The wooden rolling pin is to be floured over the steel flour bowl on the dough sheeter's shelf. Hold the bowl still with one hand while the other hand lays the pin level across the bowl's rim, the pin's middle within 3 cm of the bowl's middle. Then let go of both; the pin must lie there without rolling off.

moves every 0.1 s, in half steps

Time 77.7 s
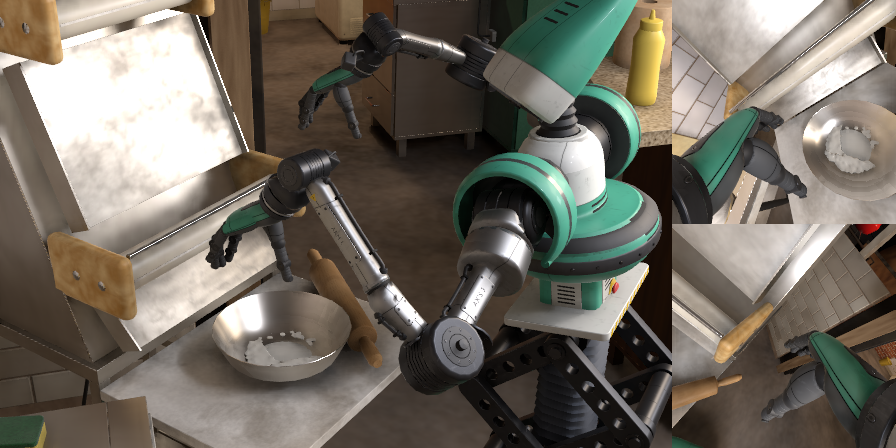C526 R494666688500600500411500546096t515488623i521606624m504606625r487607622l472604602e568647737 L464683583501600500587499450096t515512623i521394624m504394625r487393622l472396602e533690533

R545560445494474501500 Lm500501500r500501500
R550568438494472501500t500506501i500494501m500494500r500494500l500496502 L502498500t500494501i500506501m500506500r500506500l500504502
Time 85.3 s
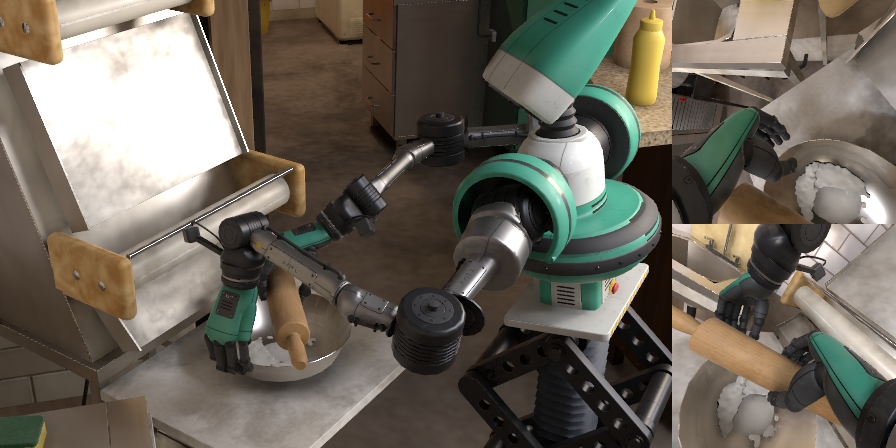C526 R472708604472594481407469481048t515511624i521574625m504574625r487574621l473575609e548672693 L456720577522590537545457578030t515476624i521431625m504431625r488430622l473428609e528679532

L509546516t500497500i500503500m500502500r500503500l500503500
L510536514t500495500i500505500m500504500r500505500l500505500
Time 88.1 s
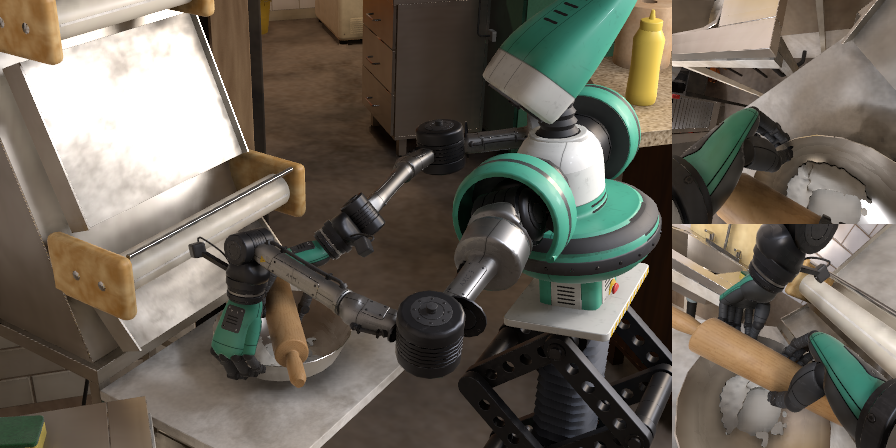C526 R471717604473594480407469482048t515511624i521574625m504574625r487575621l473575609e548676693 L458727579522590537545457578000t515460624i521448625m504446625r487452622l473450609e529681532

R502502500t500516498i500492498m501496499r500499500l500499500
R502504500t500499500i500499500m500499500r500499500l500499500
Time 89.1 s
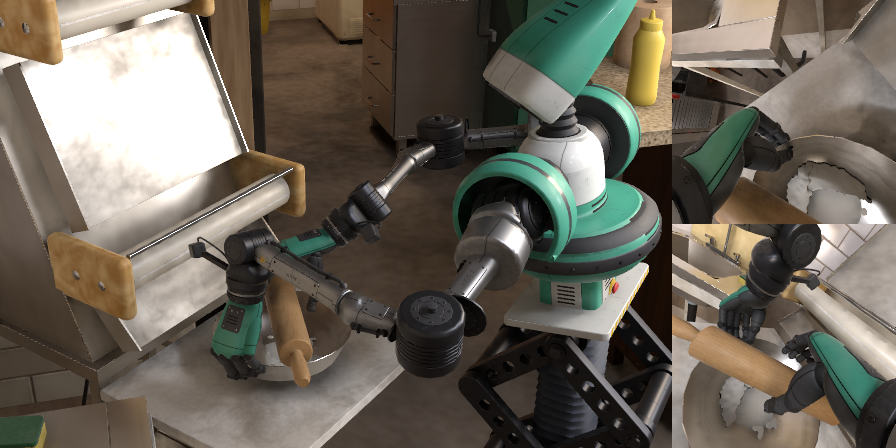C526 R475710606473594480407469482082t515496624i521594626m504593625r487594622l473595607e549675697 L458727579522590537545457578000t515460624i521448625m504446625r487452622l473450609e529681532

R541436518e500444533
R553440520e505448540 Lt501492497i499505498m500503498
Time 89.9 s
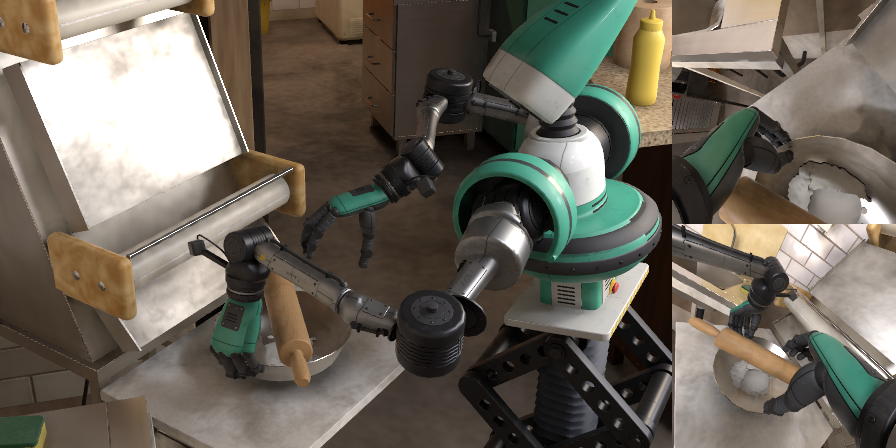C526 R497694614472594480407469482085t515497624i521596625m504596625r487597622l473597606e552656712 L457725579522590537545457578004t514463624i521445625m504443625r487448622l473447609e529681532

R516496503e505482505 L486450477t501511500i500488500m500490500r500488500l500486500
Re502496502 L480432464t501515500i500485500m500488500r500484500l500482500
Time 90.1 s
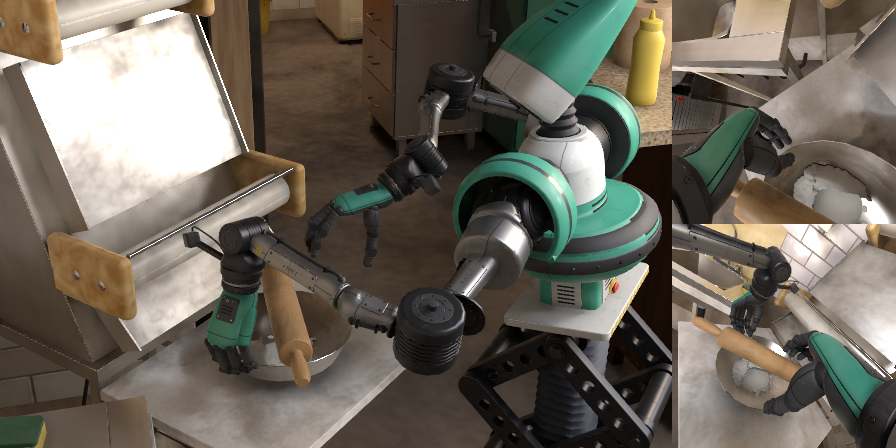C526 R498694614472594480407469482085t515497624i521596625m504596625r487597622l473597606e553654712 L456719576521590537545457578018t515469624i521437625m504437625r487441622l473439610e528680532

L473434450i500488500m500489500r500489499l500488500
L468448443r500491500l500491500
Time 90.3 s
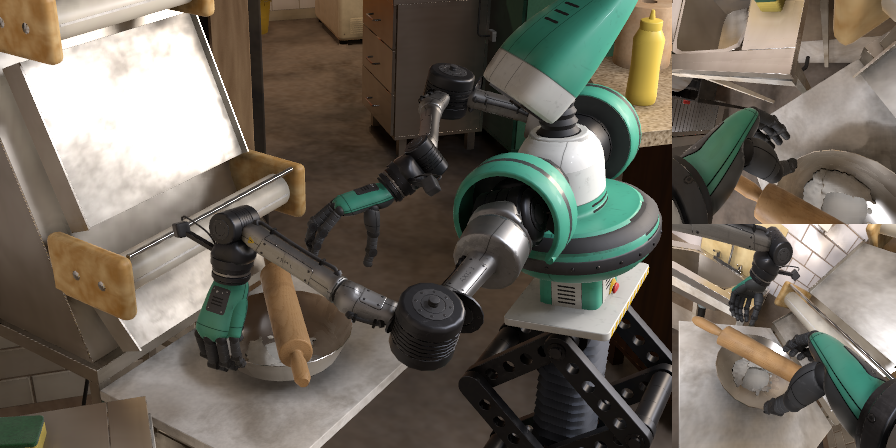C526 R498694614473594480407469482085t515497624i521596625m504596625r487597622l473597606e553654712 L452712570521590537545457578033t515477624i521429625m504430625r487433621l473430610e528678533

L467466447r500494500l500495500
L474484456r500495500
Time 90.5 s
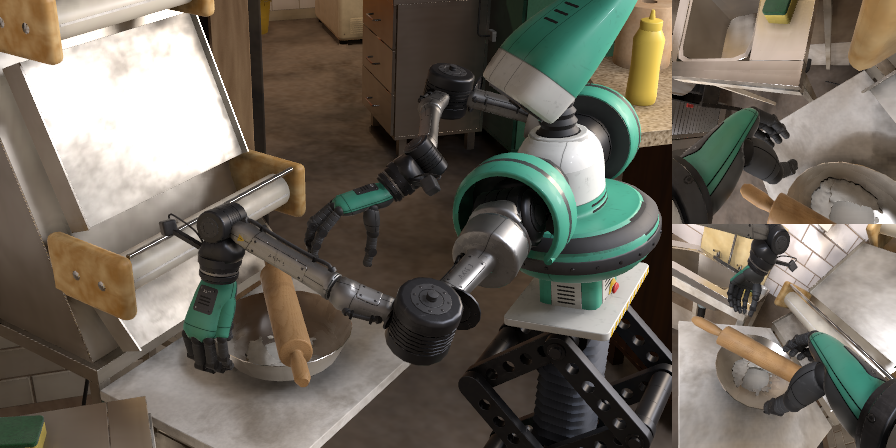C526 R498694614473594480407469482085t515497624i521596625m504596625r487597622l473597606e553654712 L449709564522590537545457578036t515479624i521428625m504428625r487429622l473426610e527676533

L486492475
hold
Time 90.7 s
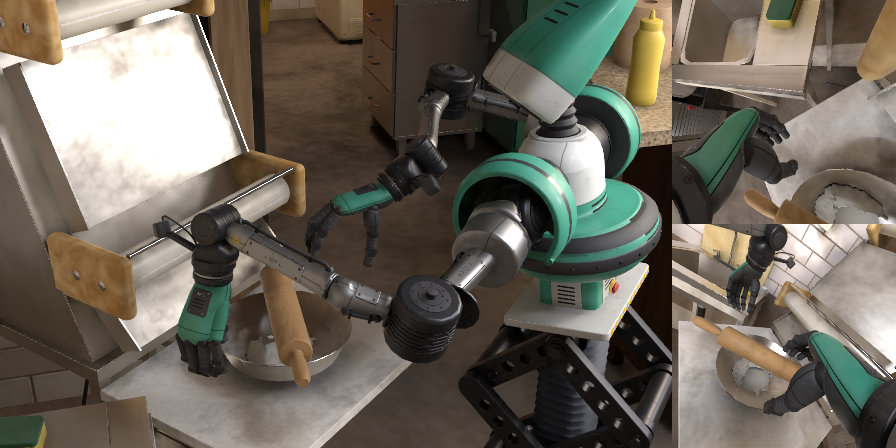C526 R498694614473594480407469482085t515497624i521596625m504596625r487597622l473597606e553654712 L448709562522590537545457578036t515479624i521428625m504428625r487427621l473426610e526675533

hold
L500500500
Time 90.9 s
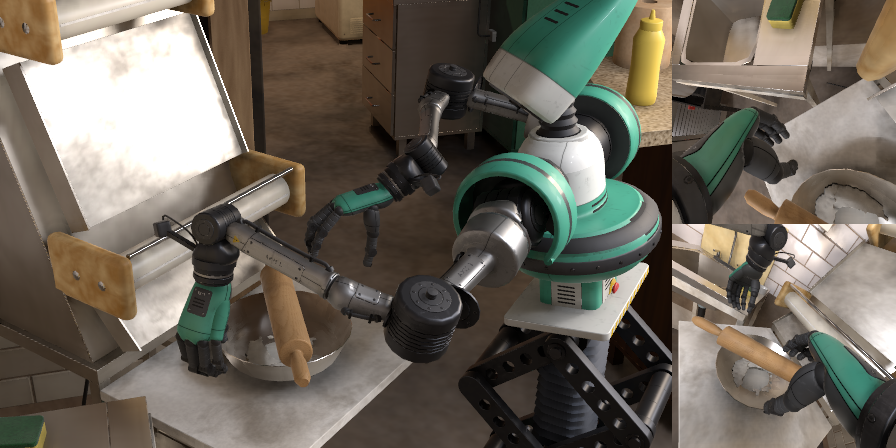C526 R498694614473594480407469482085t515497624i521596625m504596625r487597622l473597606e553654712 L448709562522590537545457578036t515479624i521428625m504428625r487427621l473426610e526675533

hold
hold
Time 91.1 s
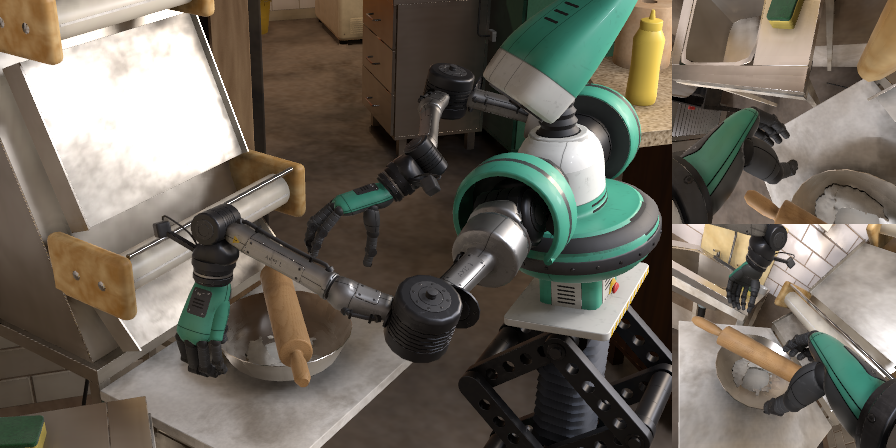C526 R498694614473594480407469482085t515497624i521596625m504596625r487597622l473597606e553654712 L448709562522590537545457578036t515479624i521428625m504428625r487427621l473426610e526675533

hold
hold
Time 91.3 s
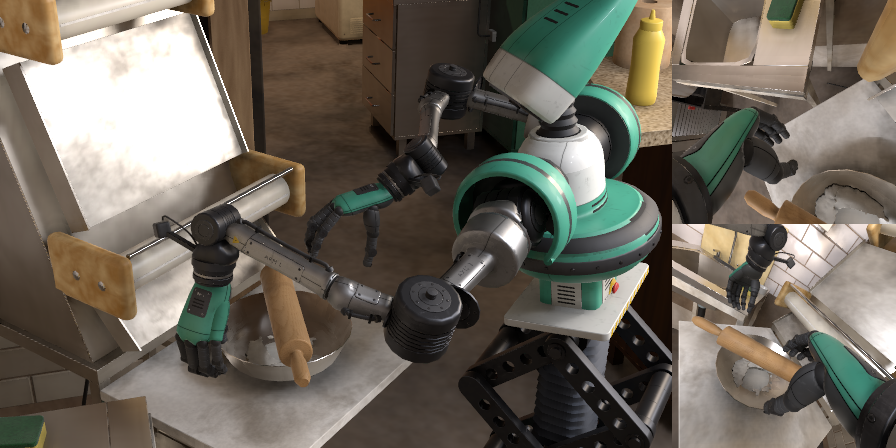C526 R498694614473594480407469482085t515497624i521596625m504596625r487597622l473597606e553654712 L448709562522590537545457578036t515479624i521428625m504428625r487427621l473426610e526675533

hold
hold
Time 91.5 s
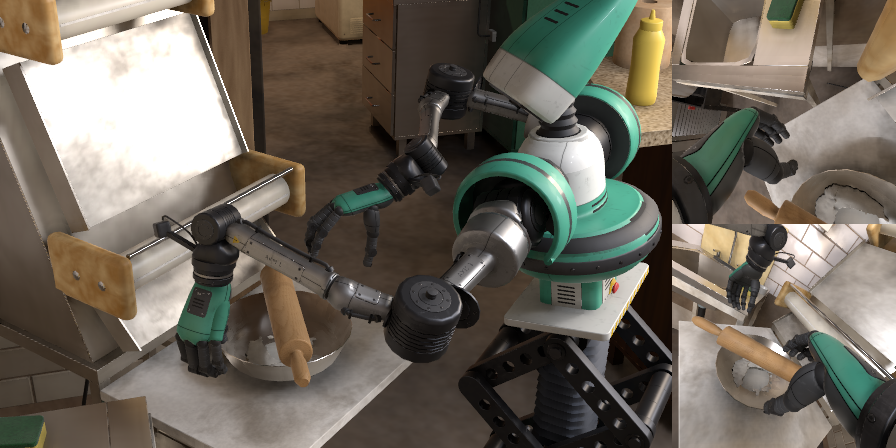C526 R498694614473594480407469482085t515497624i521596625m504596625r487597622l473597606e553654712 L448709562522590537545457578036t515479624i521428625m504428625r487427621l473426610e526675533

hold
hold
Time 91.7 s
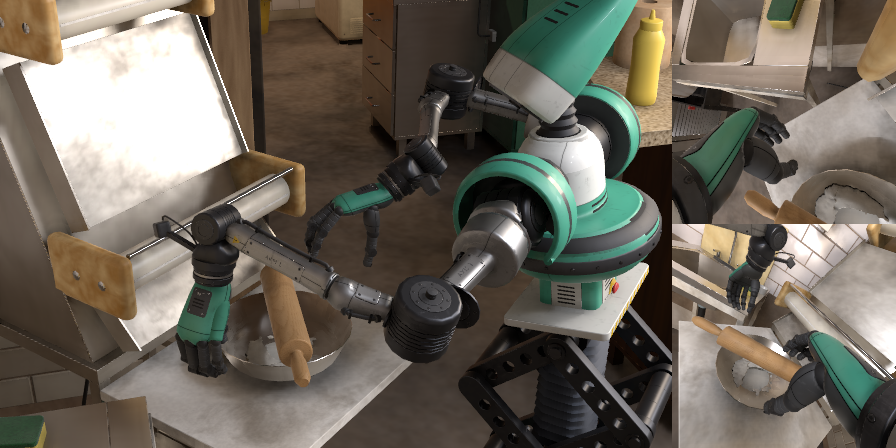C526 R498694614473594480407469482085t515497624i521596625m504596625r487597622l473597606e553654712 L448709562522590537545457578036t515479624i521428625m504428625r487427621l473426610e526675533

hold
hold
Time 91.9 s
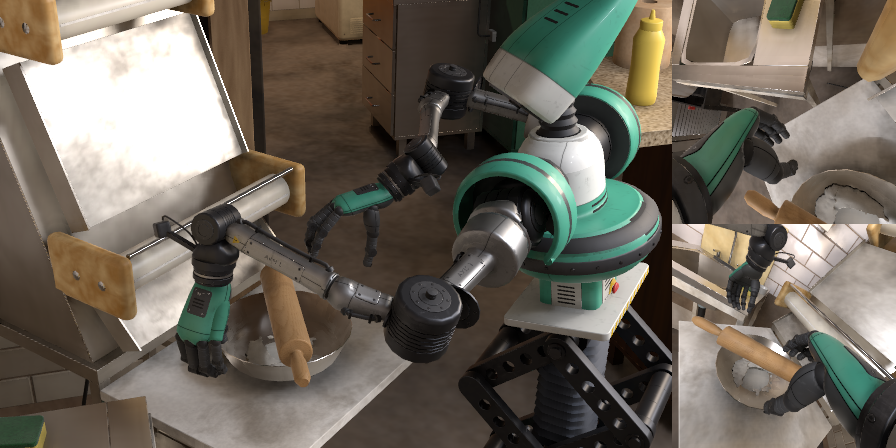C526 R498694614473594480407469482085t515497624i521596625m504596625r487597622l473597606e553654712 L448709562522590537545457578036t515479624i521428625m504428625r487427621l473426610e526675533

hold
hold
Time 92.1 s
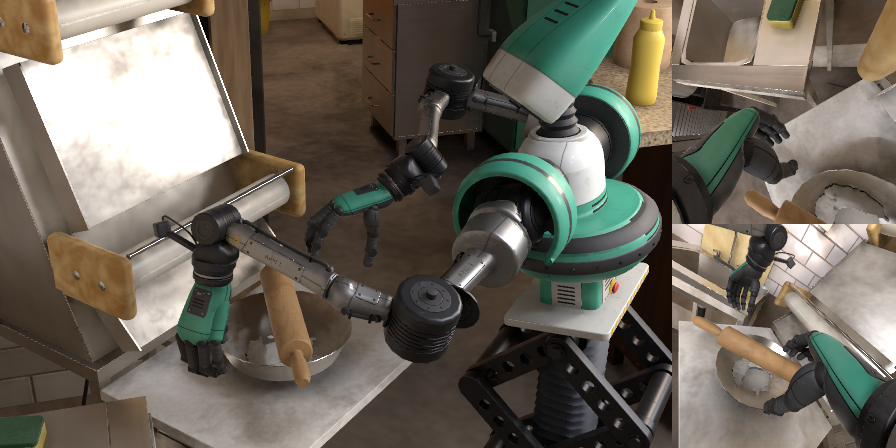C526 R498694614473594480407469482085t515497624i521596625m504596625r487597622l473597606e553654712 L448709562522590537545457578036t515479624i521428625m504428625r487427621l473426610e526675533

done
